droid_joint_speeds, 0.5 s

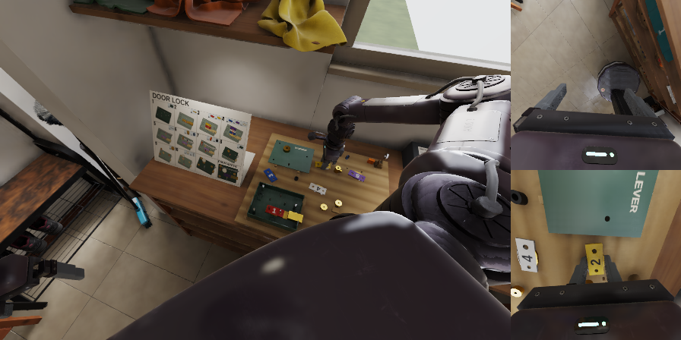R joints 87 76 -125 79 -53 6 -133, 390 -540 31, 0 0 -100, 75 -67 0, 31. L joints -11 120 10 136 -67 18 146, 333 310 264, 0 0 -100, 0 -100 0, 110. Torso joints 799. Base. Head -30 56. Camera 116 -37 698, 49 -28 -83, -50 -86 0

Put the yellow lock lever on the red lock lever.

[0.10, 0.15, 0.14, 0.24, -0.24, -0.13, 0.56, 0.82, 0.01, 0.00, -0.01, 0.00, 0.00, 0.00, 0.00, 0.00, 0.000, 0.000, 0.000, 0.000, 0.00, 0.00]
